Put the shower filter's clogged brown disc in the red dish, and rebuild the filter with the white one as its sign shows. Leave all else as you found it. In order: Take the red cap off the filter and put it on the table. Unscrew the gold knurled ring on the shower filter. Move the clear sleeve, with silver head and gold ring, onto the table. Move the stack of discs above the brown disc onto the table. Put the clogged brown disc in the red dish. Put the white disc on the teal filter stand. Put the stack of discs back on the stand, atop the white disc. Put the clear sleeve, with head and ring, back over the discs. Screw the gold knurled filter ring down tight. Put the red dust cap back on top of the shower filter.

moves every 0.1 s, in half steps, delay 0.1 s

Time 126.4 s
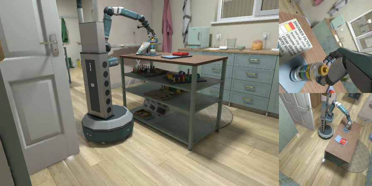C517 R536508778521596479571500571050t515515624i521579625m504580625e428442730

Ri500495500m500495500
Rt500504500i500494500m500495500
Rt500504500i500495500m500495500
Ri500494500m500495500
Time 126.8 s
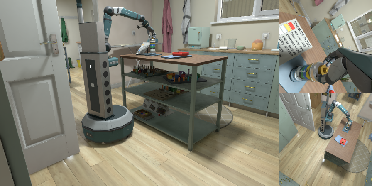C517 R536508778521596479571500571038t515520624i521572626m504573625e428442730

Rt500504500i500494500m500495500
Rt500499500i500499500m500495500
Rm500495500
Rm500495500
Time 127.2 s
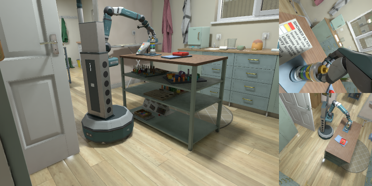C517 R536508778521596480571500571032t515522624i521570626m504568625e428442730

Rt500509499i499492499m500498499
Rt500510498i499491498
Rt501511498i500491498m500498498
Rt501511498i500490498m500496499
R500500498500502502500t501511498i500489498m500496499
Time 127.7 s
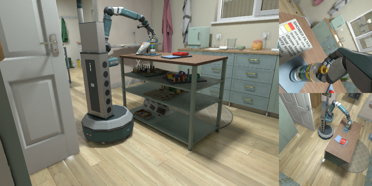C517 R536508778521596480571499571030t515523624i521570626m504567625e428442730

R502500498505510507500t501512497i500488497
R504500498511520511500t501513497m500495498
R504500496516526512500t501514497i499487497
R504500496516528514500t503516496
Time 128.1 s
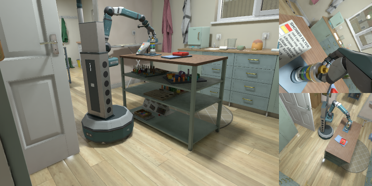C517 R537508778514598484577499563029t514523624i522568626m504566625e429442731

R505500495518530514500
R505500493518530512500t506518496i499488497m501494498
R505500491517530510500t506520495i500490497m501492498
R505500491519530508500
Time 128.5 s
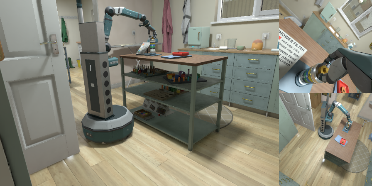C517 R537508778504600493588500548026t514524624i521564625m504567625e430442731

R503500494519530508500t503521494i499488496m500491497
R503500494519530508500
R503500494519530506500t503523494i498487496
R501500492519526504500
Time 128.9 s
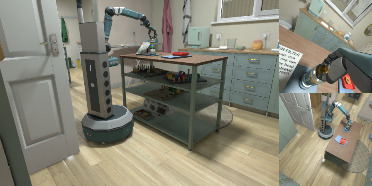C517 R537508778498600506596500528025t515525624i522563625m504566625e430442730

R501500494512518503500t504525492i499486495m501490497
hold
Rt505526492i499484494
Rt505527491m500489497
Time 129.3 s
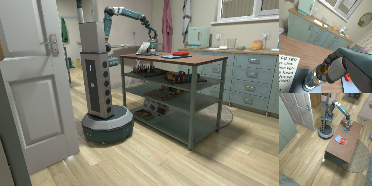C517 R537508778497599515599500516025t514525624i522563625m504567625e429442730

Rt503521494i499488496m500491498
Rt501507499i500496499m500497500
Rt500499500i500501500m500501500
Rt500497500i500503500m500503500
Rt500496500i499505500m500505500
Rt500489500i499515500m500513500
Rt500489500i499516499m500514500
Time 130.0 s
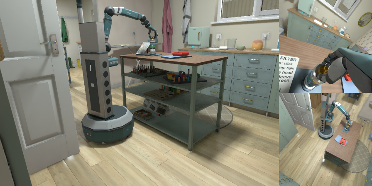C517 R537508777497599515599500516032t515521624i522568626m504570625e429442730

Rt500494500i499510500m500514500
R500500500t501500500i500502500m500503500
Rt500502500i500498500m500497500
R500498500
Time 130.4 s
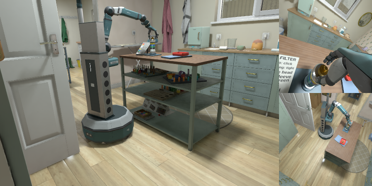C517 R537508777497599515599500516052t515514625i521580626m504583625e429442730

R500482500
R500464500
R498444504500498500500
R495434511500496500500
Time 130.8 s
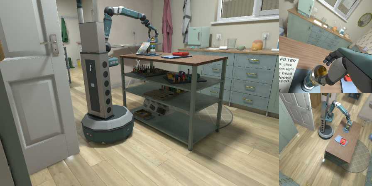C517 R537504777497599515599500516049t515515625i521578625m504579625e429442730

R487438528498490498500
R480450549496484498500
R470464574494476499500
R465472593492470499500
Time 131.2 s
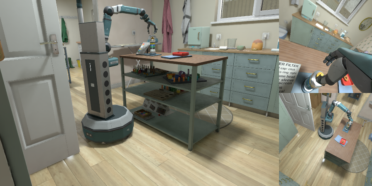C517 R534491784497599513597500524049t515515625i521578625m504579625e428442731

R458474604492466497500
R454474606494466497500
R450476607494466497500
R448476605494466497500
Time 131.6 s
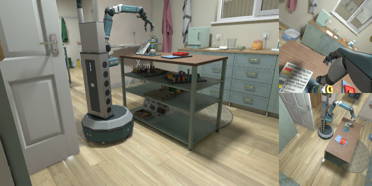C517 R527486801497600507590500544049t515515625i521578625m504579625e430443734

R439478602496468496500
R431480595496470496500
R424482590498470496500
R419484584498472498500
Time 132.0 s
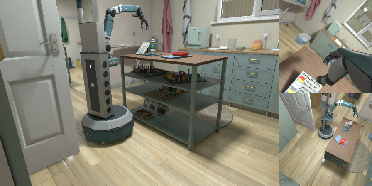C517 R515482821498600502577500564049t515515625i521578625m504579625e431444740

R413486579498472498500
R408486573500474498500
R405490568500476500500
R403492562500476500500
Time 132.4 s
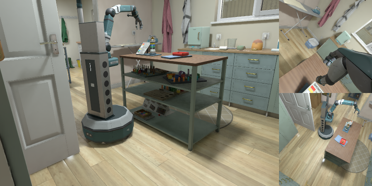C517 R498479837500600500563500578049t515515625i521578625m504579625e429444744

R398494558500476500500
R396494555500476500500
R399494552500478500500
R407494547500480502500
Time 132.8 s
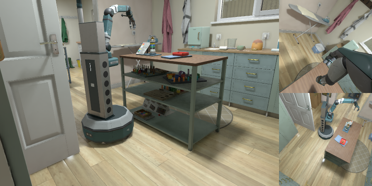C517 R476477849501600500546500589049t515515625i521578625m504579625e424444746

R426496537500486502500
R448498524500490502500
R473500513
R489500505502498500500
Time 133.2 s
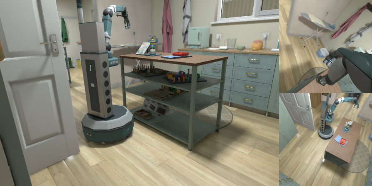C517 R463476855500600499538500593049t515515625i521578625m504579625e423444748

hold
hold
R517502490498504500500
R538504479498508500500
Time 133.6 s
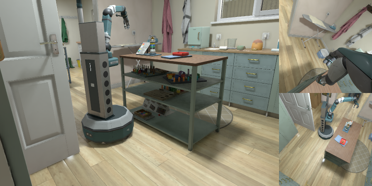C517 R462476856500600500537500593049t515515625i521578625m504579625e423444747

R564506464496514502500
R581506452496520502500
R594508443496522502500
R597508434496522502500
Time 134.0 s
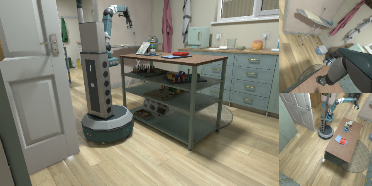C517 R475478848499600498548503588049t515515625i521578625m504579625e425444746

R596506428494524503500
R594506423494524503500
R591506419494524503500
R589506415494524503500
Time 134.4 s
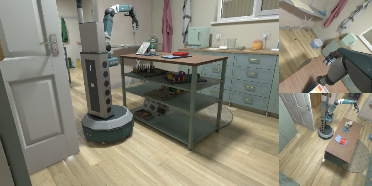C517 R492479836496600495560506580049t515515625i521578625m504579625e428444744

R584506412496524502500
R580508408496524502500
R575506403496524504500
R571506401495524505500
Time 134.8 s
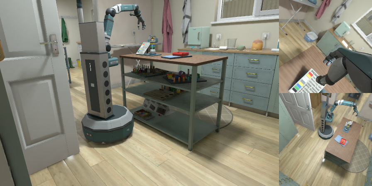C517 R509480819493600494573510568049t515515625i521578625m504579625e431444740

R566506398495524505500
R562508394496524504500
R558508391496526504500
R551506389496526504500
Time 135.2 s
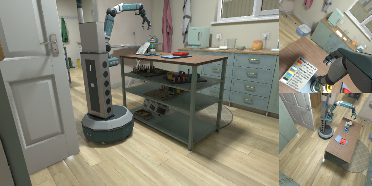C517 R522482799488599492583514554049t515515625i521578625m504579625e433444737

R547506388496524504500
R543506384496524504500
R537506383497526506500
R530506382497526506500
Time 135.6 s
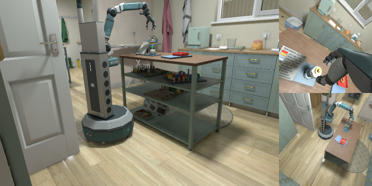C517 R531483777483598493591518537049t515515625i521578625m504579625e435444733

R524506380497526506500
R520506379498526504500
R514506378498526504500
R508506378499524506500
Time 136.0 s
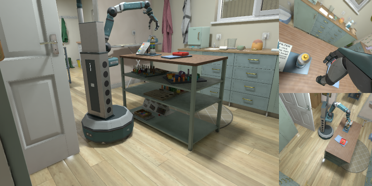C517 R536484753477597496595523519049t515515625i521578625m504579625e436444728

R502506377499524506500
R496506378499526506500
R487506377499526506500
R484504377501526506500
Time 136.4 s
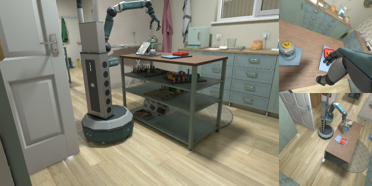C517 R537486729473596500596527501049t515515625i521578625m504579625e436444724

R478504380501526506500
R472504382501526506500
R466504383501528506500
R460504384501528508500
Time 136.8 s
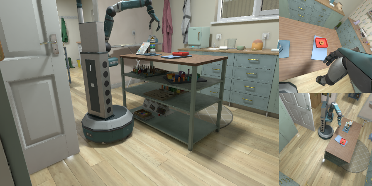C517 R532487703469595507593532480049t515515625i521578625m504579625e435443719

R452506385501528508500
R448506387501526506500
R441504392503526506500
R437504395503528506500
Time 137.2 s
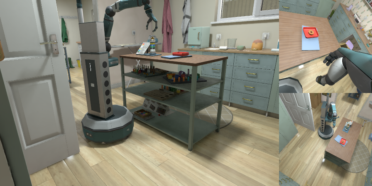C517 R524488683467593514586536465049t515515625i521578625m504579625e434443715

R432504399503528506500
R426504402503528506500
R421502407503528506500
R417504411505528505500
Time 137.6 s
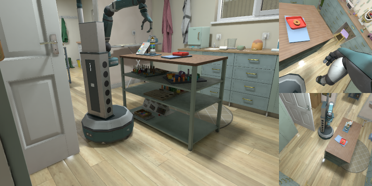C517 R509489661467591524574541447049t515515625i521578625m504579625e430443711

R412504416505528505500
R408504420505528505500
R407502426505528505500
R410504436504526504500
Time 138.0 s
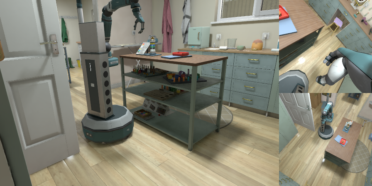C517 R494489646469589532562545436049t515515625i521578625m504579625e428443708

R426504452504520504500
R448502470502514502500
R474500483
R489500493500502500500
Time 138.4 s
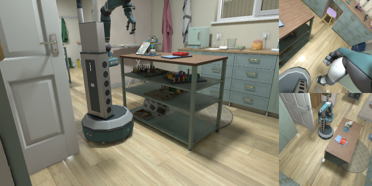C517 R479490636472588540550548428049t515515625i521578625m504579625e425443706

hold
hold
R507512489498500498500
R516528478496500496500
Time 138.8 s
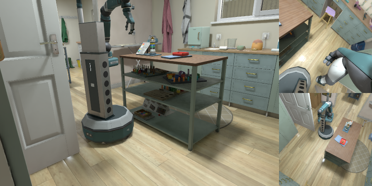C517 R478490635473588540550548428049t515515625i521578625m504579625e425443706

R526548463493500495500
R533560454489500493500
R536572447487500491500
R536576445487500491500
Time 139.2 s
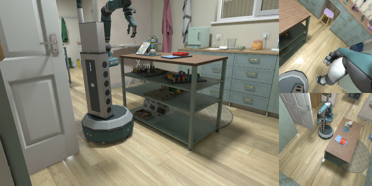C517 R484500627476591535551542425049t515515625i521578625m504579625e428445701

R536580445485500490500
R536582447485500490500
R535582452485500490500
R533584452485500490500
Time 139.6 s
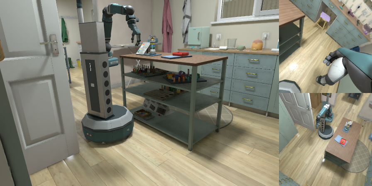C517 R491517616482595526554531422049t515515625i521578625m504579625e433448694

R531584454483500490500
R528578461485500490500
R521562471487500491500
R514544480489500493500
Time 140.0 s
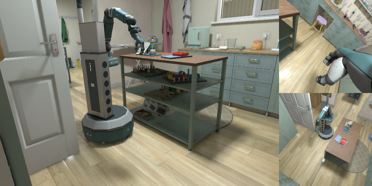C517 R497532607488598517555521419049t515515625i521578625m504579625e436451690

R505524489
hold
R500500500
hold
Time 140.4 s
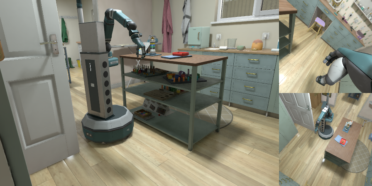C517 R499538604491599513556516419049t515515625i521578625m504579625e437452688

R502502500
R507516495498494500500
R517536492494488503500
R531560488488480503500
R541576487484472504500
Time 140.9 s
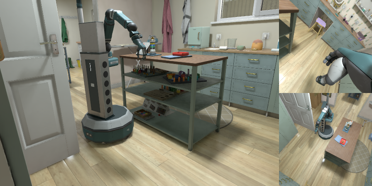C517 R501543603489599510560514421049t515515625i521578625m504579625e440455685

R547588488480468504500
R549594492480466504500
R548596498481466506500
R544596501479468507500
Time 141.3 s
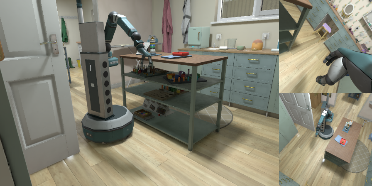C517 R511562600485599494576507436049t515515625i521578625m504579625e449463678

R543594505478468505500
R539594509476468505500
R538594516476468505500
R534594518477468507500
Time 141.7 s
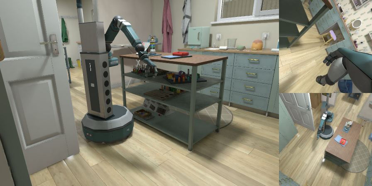C517 R519581601485595475589502455049t515515625i521578625m504579625e457473673

R533592520477468507500
R529590525475468507500
R526588529474470505500
R522586534474470505500
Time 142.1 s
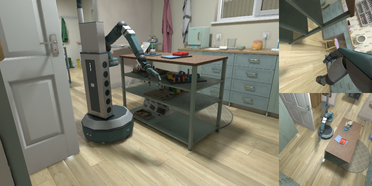C517 R526600604488589455597501476049t515515625i521578625m504579625e465484671

R518584536475470507500
R517582538475470507500
R511580541475472507500
R507578545473472507500
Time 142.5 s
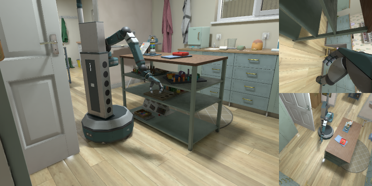C517 R529617611495578438600503497049t515515625i521578625m504579625e473497670

R504574548472472505500
R500572550472472505500
R494568553471474507500
R490564556471474507500
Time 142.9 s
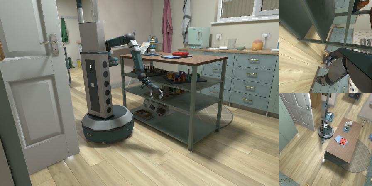C517 R530631619504566425599508513049t515515625i521578625m504579625e477507671

R487562558470474505500
R483558560470476505500
R477554563468476506500
R473550564468476506500
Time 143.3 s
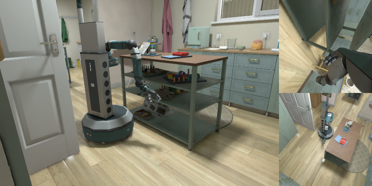C517 R527644632518547414594519530049t515515625i521578625m504579625e482525674

R470546566468476506500
R465542565468478506500
R458538567466478506500
R454534568466478504500
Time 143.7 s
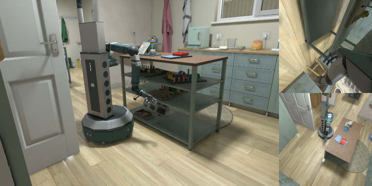C517 R522652643530530409588529538049t515515625i521578625m504579625e484536678

R450528570466480504500
R448524569466480504500
R445518567466482504500
R445514561468484504500
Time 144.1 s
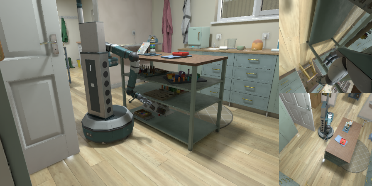C517 R512657657543509410581541542049t515515625i521578625m504579625e484550684

R453508548474488503500
R468504532482492500500
R484502518
R495502507496498500500
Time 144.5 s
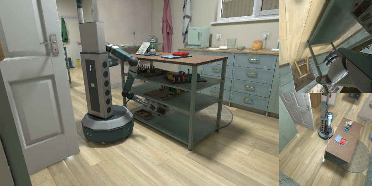C517 R502658668551492414576551541049t515515625i521578625m504579625e482561689

R500500500
R500500500500500500500
hold
B500500495
B500500487
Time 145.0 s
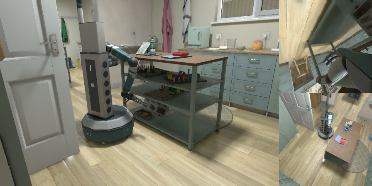C517 R502658669552492415576551541049t515515625i521578625m504579625e482561689

B500500476
R500498498 B500500466
B500500457
R500500498 B500500449
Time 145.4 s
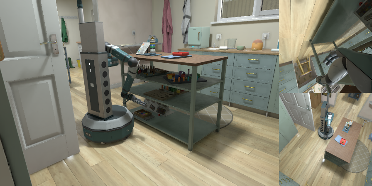C517 R498658661545492411579551535049t515515625i521578625m504579625e480561682

B500500441
B500500434
R500500500500500500500 B500500429
B500500424
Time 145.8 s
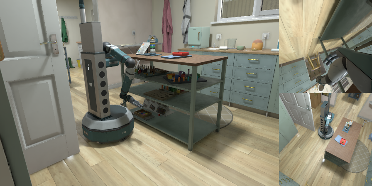C517 R488658645528492404583551521049t515515625i521578625m504579625e473561668

B500500420
B500500416
B500500415
R498500500 B500500415
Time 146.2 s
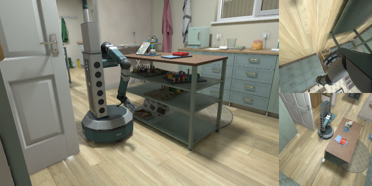C517 R473658630509492401586551503049t515515625i521578625m504579625e464561657

B500500416
B500500417
B500500421
B500500425
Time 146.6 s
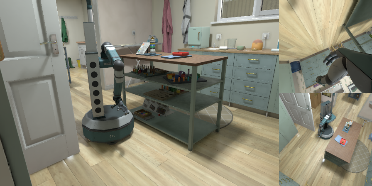C517 R451658616484492402584551482049t515515625i521578625m504579625e449561644

B500500430
B500500437
B500500444
B500500453
